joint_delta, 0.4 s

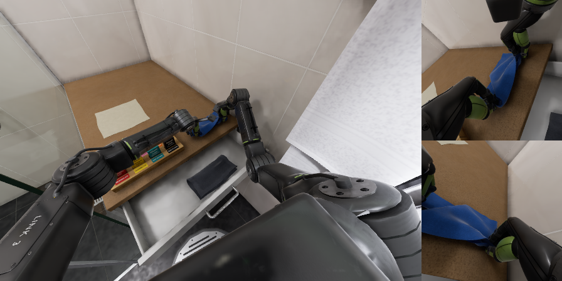R joints 36 14 8 80 14 -80 -17, 608 -346 845, 1 -7 -100, 100 9 0, 0, tips 13 37 125, 20 52 126, 1 51 127, -13 47 122, -27 49 109. L joints 73 -7 -89 60 45 -56 62, 559 -176 846, -2 -12 -99, -95 32 -2, 0, tips 12 -44 123, 23 -52 126, 4 -56 125, -13 -48 121, -28 -49 109. Torso joints 405. Base. Head -25 50. Camera 93 -35 1369, 58 -27 -77, -42 -91 0

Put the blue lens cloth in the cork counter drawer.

R498500500500500500500500t506538481i499479490m504487494r500500500l500500500 L499499500499500500500500t507469484i496523489m501509496r500500500l500500500 B500500500 E499500
